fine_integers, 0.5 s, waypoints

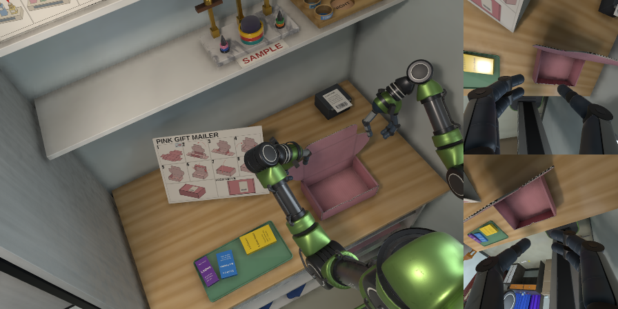R 573 -148 306, -21 28 -94, -39 -90 -18, 32, tips 0 -25 145, 12 24 147, -12 24 146. L 588 156 305, 8 -26 -96, 10 -96 26, 52, tips 0 36 145, 12 -34 146, -12 -34 146. Base. Camera 14 487 1411, 55 -13 -83, -42 -90 -14
57269,-14808,30555,-28279,5378,3803,3179,0,-2487,14507,1151,2386,14675,-1151,2419,14633,58779,15611,30505,28727,1522,900,5227,0,3553,14549,1151,-3391,14629,-1151,-3376,14628,0,0,0

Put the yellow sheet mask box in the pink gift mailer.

56474,-18854,19555,-30275,-1,-205,3208,0,-2511,14513,1151,2393,14605,-1152,2348,14603,56378,22262,15505,27804,13095,-1613,8188,0,5006,14543,1152,-4864,14625,-1151,-4849,14625,11,-26,-7
